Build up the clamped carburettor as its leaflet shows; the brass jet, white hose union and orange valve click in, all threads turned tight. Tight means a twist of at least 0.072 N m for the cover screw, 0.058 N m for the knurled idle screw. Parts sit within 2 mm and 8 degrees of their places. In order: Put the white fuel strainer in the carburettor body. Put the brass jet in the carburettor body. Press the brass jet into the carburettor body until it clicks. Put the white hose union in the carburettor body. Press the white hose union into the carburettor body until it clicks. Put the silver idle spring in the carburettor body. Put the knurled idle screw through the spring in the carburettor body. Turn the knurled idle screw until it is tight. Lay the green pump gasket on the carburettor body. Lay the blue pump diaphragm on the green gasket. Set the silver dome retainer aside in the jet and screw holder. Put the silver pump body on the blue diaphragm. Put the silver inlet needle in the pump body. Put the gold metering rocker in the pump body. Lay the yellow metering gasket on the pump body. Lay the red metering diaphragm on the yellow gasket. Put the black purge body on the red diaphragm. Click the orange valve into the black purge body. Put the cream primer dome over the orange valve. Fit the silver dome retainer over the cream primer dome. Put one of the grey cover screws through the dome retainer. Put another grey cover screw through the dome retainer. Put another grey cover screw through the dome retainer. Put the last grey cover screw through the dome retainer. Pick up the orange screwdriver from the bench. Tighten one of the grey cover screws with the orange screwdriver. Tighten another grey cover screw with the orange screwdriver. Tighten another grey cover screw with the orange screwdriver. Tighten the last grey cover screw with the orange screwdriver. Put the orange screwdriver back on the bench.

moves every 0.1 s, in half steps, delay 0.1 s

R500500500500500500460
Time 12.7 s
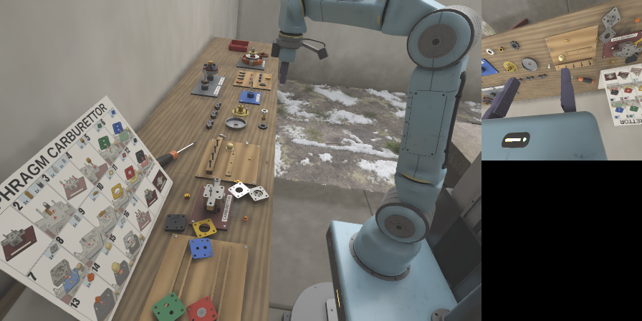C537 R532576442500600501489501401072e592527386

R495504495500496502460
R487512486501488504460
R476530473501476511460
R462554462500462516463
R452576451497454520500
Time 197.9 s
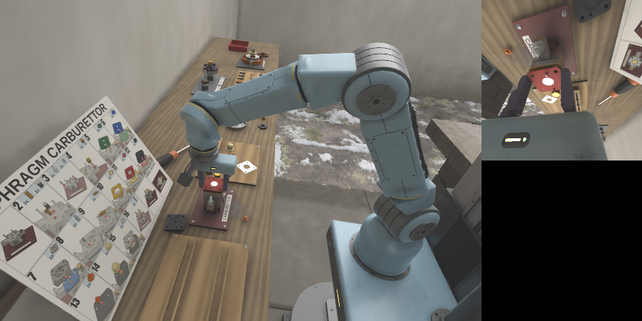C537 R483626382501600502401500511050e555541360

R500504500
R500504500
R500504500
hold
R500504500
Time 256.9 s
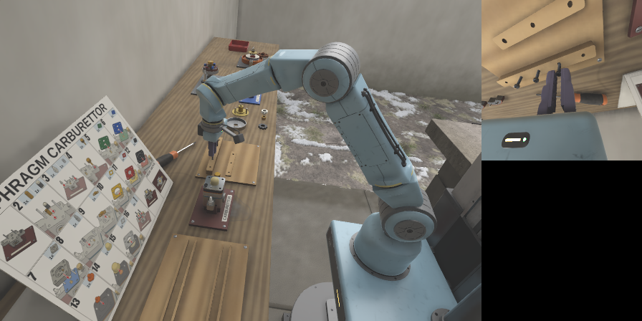C537 R485635430500600501472501404008e548549391

R502466482
R500466459500504500500
R499464436500508500500
R501460412500510500500
R502458400500512500500
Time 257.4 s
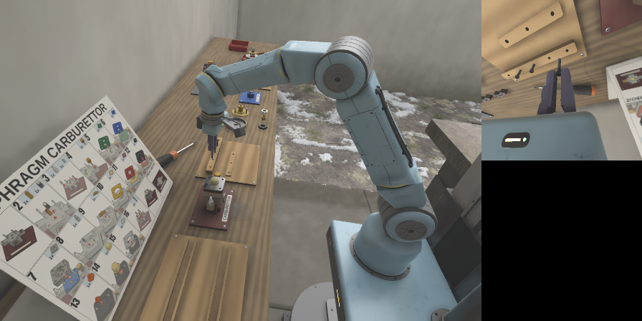C537 R485625422500600501469501405008e552544385

R501456395500512500500
R501458397498512500500
R502464410498510500500
R501474428500508500500
R501492453500506500500
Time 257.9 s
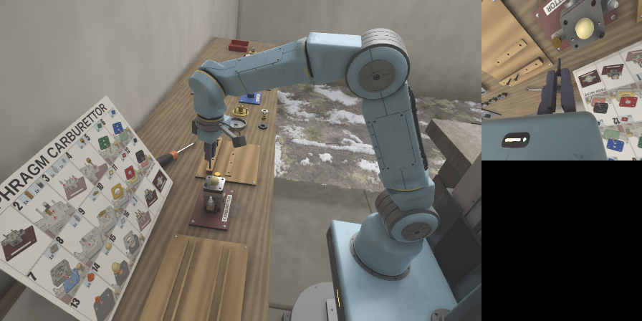C537 R485614395499600501458500409008e560537373

R500508475
hold
R499504498
hold
hold
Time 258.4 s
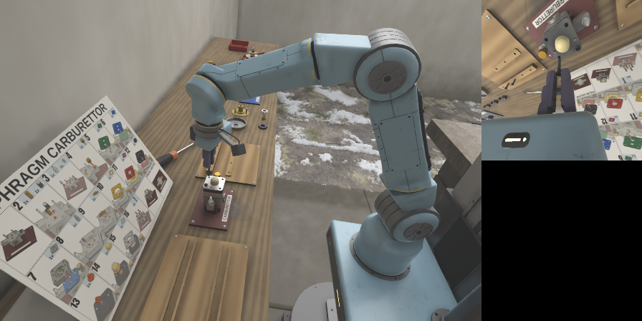C537 R485614388499600501456500410008e561537370

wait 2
R500502500500502500500
R500504500
R500504500
R500504500
R500506500
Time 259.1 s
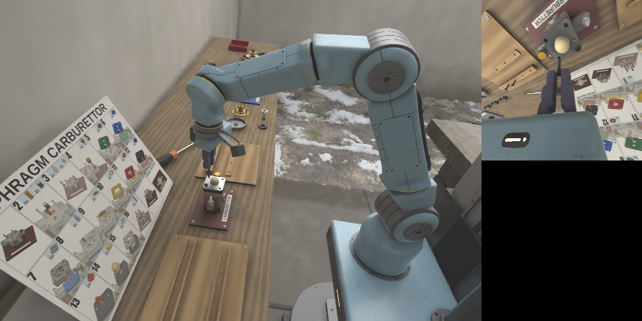C537 R485614388499600501455500411008e561537370

R500508500
R502510500
R502510500
R500510500
R498510500
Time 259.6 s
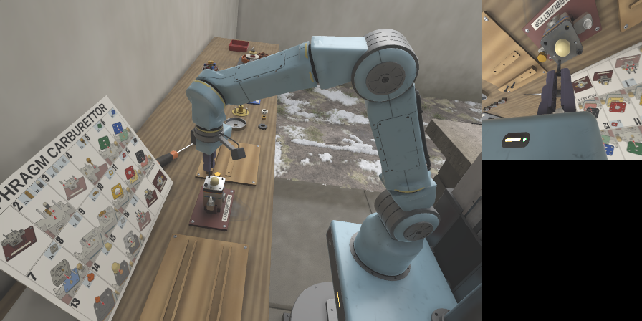C537 R485616388499600501455500411008e561537370

R500512500
R500512500
R500512500
R500512500
R500510500
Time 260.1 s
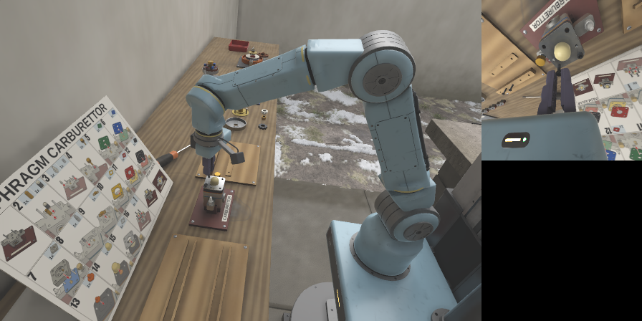C537 R485620388499600501455500411008e559538370

R500510500
R500512500
R500510502
R500508500
hold
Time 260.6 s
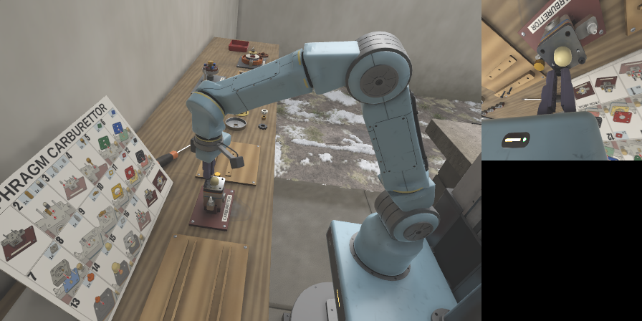C537 R485623388499600500455500411008e558539370

R500502500
hold
hold
R500502500500500500507
hold
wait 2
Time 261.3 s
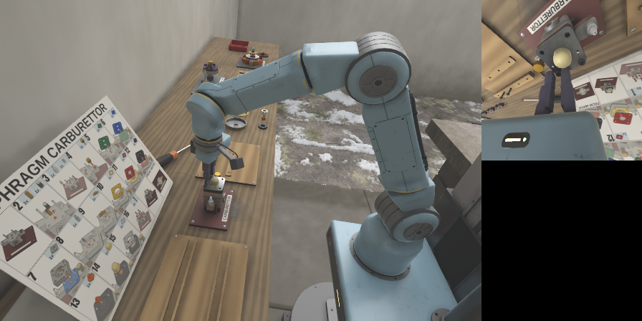C537 R485623388499600500455500411015e558539370

hold
R500498500
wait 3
R500484500
R500472502
R500472510500498500500
R500482527
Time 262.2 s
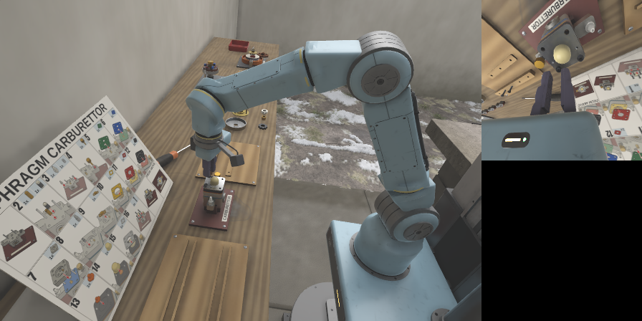C537 R485620388499600501455500411015e559538370

R500492551500494500500
R500502574500492500500
R502510593500492500500e482514533
R501512603500490500500
R500510607500490500500
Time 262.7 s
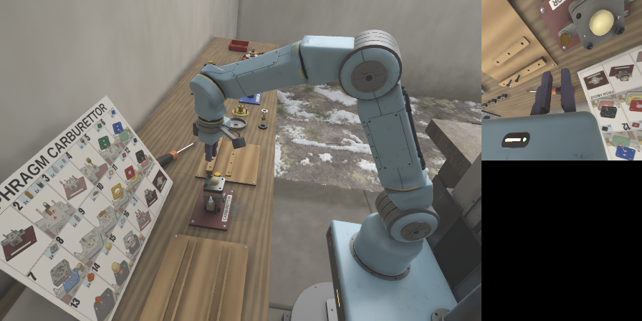C537 R485619404500600500460500408015e557539376

R502512610500490500500
R501512603502490500500
R501512595502490500500
R500516576500492500500
R499520553500496500500
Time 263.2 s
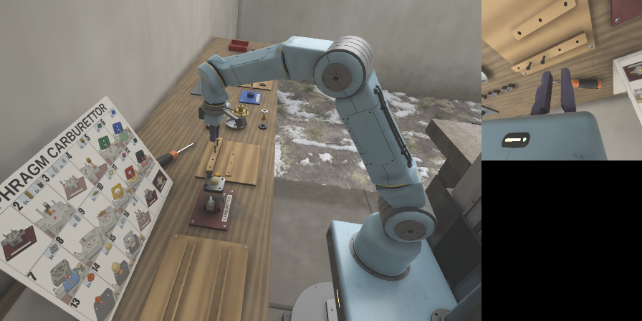C537 R485622432500600501470501405015e552546390

R500526527
R500526508
R500518500
R500506500
hold
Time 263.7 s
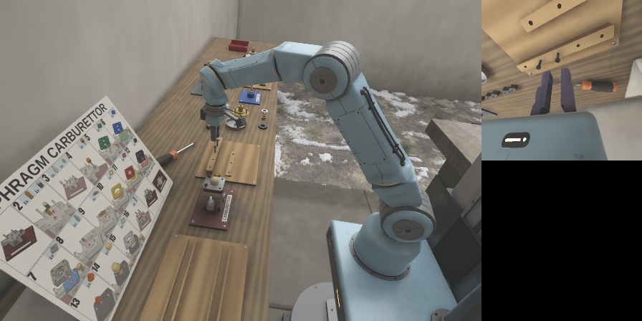C537 R485628440500600501471501404015e549549395

hold
R500514500
R502530500500498498500
R502534500
R500530500
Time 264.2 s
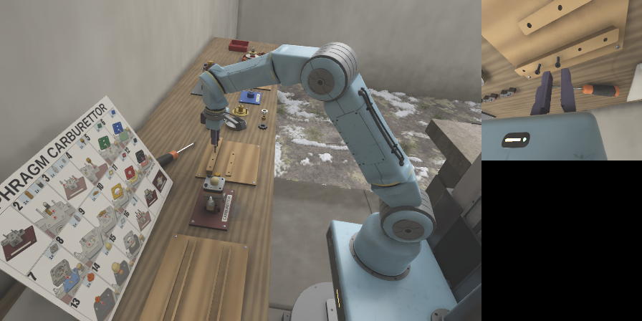C537 R486632440501600501472501404015e548550395

R500522502
R501514502
R501506502
hold
hold
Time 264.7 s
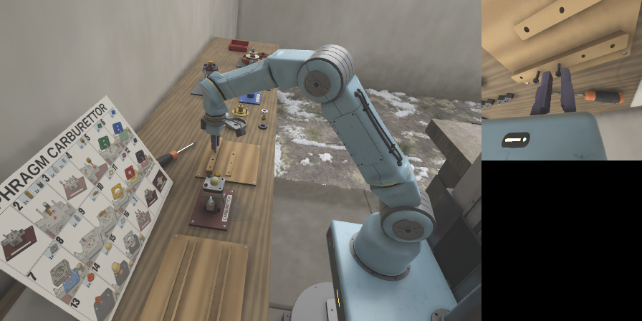C537 R486636440501600501472501404015e546552396

R500498500500500500492
hold
R500500500
hold
hold
R500500500500500500497
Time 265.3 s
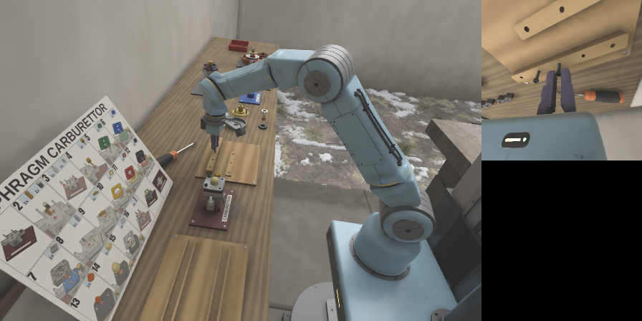C537 R486636440501600501472501404008e546552396

hold
hold
R500482500
R500466500
R500456498
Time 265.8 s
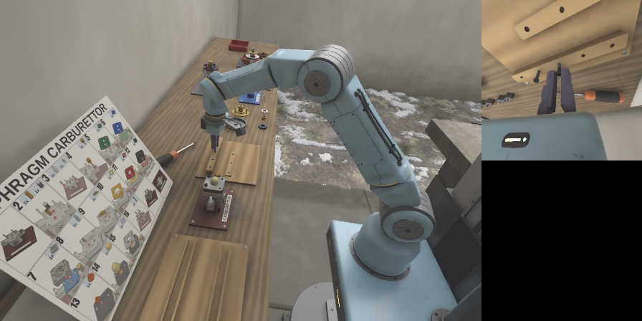C537 R486635440501600501472501404008e547551396

R500458492
R504460468500504500500
R508462442500506500500
R512464412500506500500
R513468396500508500500
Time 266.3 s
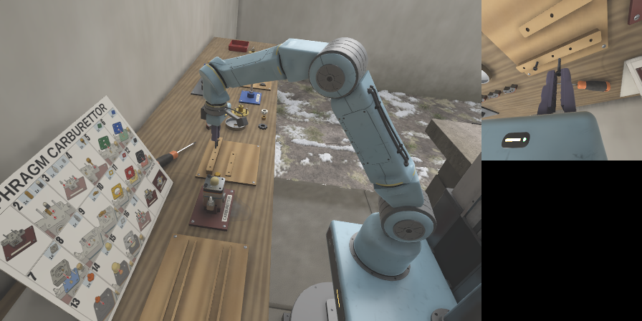C537 R487623433500600501470501405008e552546391

R514468384500510500500
R515466382500510498500
R514466384499508498500
R514468386498508500500
R512470392500510500500
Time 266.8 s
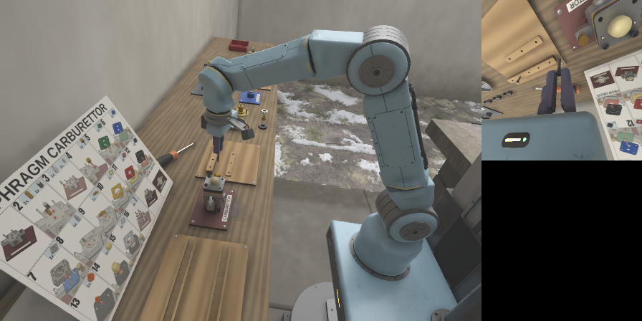C537 R490614403501600501462501407008e563536375

R513474396500508498500
R509490422499506498500
R507506448498504500500
R502522474
R500528490
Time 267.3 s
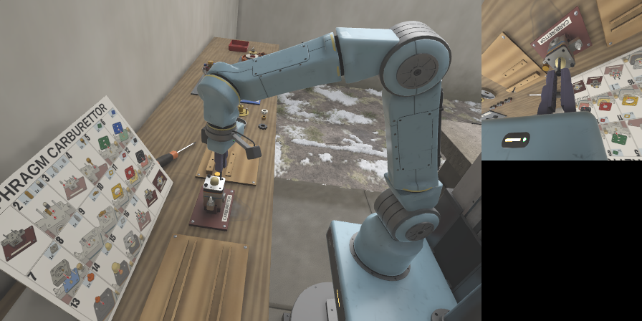C537 R493610380501600501456501410008e570533367

R500520500
R500508500
R500500500
hold
hold
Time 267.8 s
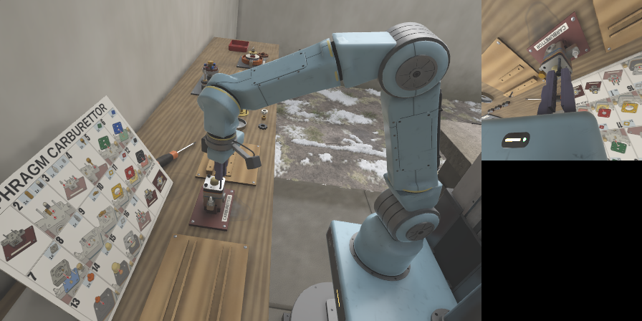C537 R493614378501600501456501410008e569533367

R498500501
hold
R498502501
R500504500
R500506500
R500506500
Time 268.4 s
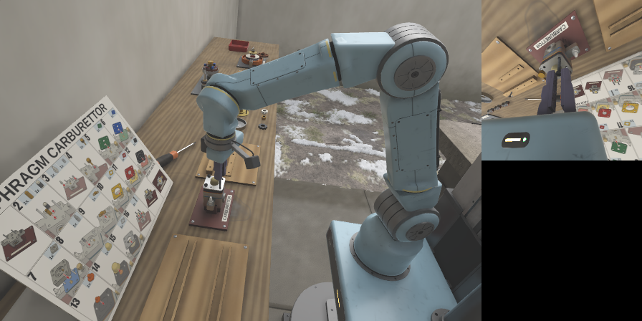C537 R493614378501600501456501410008e568534367

R500508500
R500510500
R500512500
R500512500
R500512500
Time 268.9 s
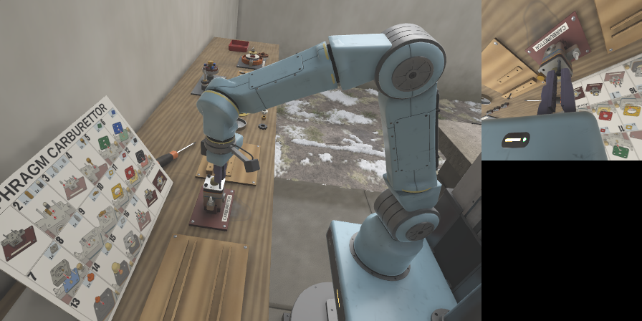C537 R493617378501600501456501410008e567534367

R500510500
R500512500501502502500
R500512500
R500510500500500500500
R500510502
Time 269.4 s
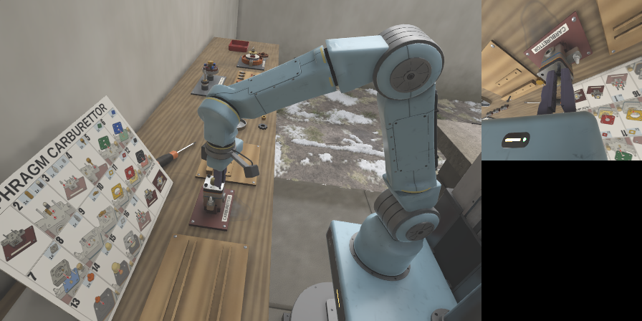C537 R493620378500600501455501411008e567534367

R500512500
R500512500
R500508500
R500506500
hold
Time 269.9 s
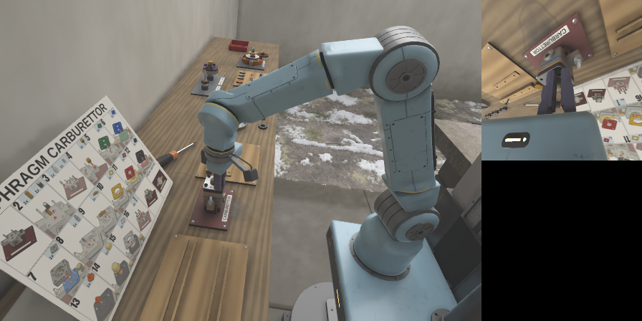C537 R493623378500600501455501410008e565535367

R500500500
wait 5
R500500500500500500507
hold
hold
hold
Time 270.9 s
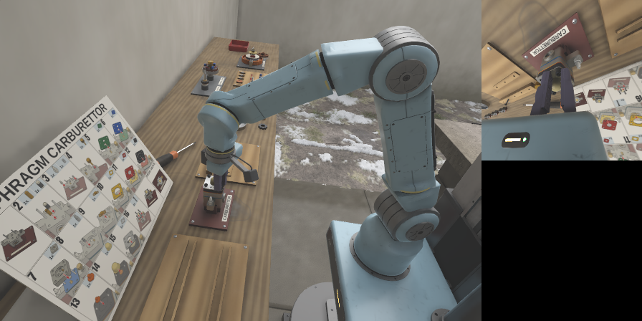C537 R493623378500600501455501410015e565535367

hold
hold
R498498500
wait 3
R500482500
R500464500
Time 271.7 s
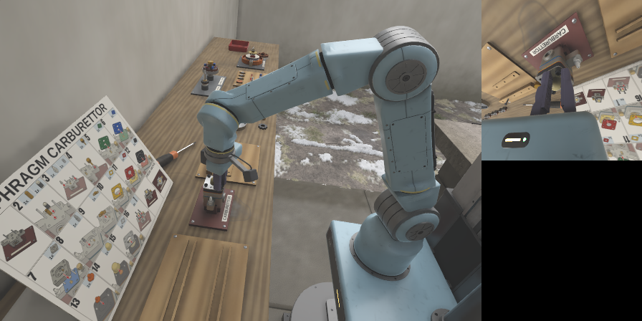C537 R493622378500600501455501410015e565535367

R500458506500498500500
R500466518500496500500
R497480547500490500500
R494496573500484500500
R491508601500480500500
